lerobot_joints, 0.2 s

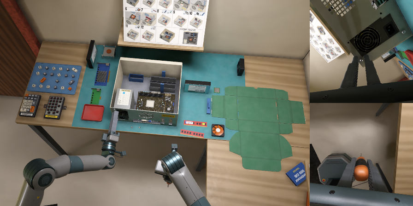R joints 148 56 -122 100 -58 103 -131, 497 -403 1066, 0 1 -100, -19 -98 -1, 29. L joints 125 -13 -141 91 -148 71 -157, 819 -92 1004, 100 0 0, 0 46 -89, 17. Torso joints 503. Base. Camera 200 -381 2401, 45 6 -89, 10 -99 -1
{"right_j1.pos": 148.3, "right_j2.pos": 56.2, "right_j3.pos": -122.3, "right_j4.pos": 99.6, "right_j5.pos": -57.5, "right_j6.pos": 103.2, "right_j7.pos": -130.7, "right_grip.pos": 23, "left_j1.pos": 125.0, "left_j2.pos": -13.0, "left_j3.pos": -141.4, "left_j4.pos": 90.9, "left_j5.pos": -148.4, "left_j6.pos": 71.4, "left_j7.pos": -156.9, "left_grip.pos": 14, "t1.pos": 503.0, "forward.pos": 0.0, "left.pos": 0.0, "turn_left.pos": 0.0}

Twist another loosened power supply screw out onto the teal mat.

{"right_j1.pos": 148.3, "right_j2.pos": 56.2, "right_j3.pos": -122.3, "right_j4.pos": 99.6, "right_j5.pos": -57.5, "right_j6.pos": 103.3, "right_j7.pos": -130.7, "right_grip.pos": 16, "left_j1.pos": 124.9, "left_j2.pos": -13.6, "left_j3.pos": -142.3, "left_j4.pos": 89.5, "left_j5.pos": -148.1, "left_j6.pos": 70.1, "left_j7.pos": -158.9, "left_grip.pos": 14, "t1.pos": 503.0, "forward.pos": 0.0, "left.pos": 0.1, "turn_left.pos": 0.0}
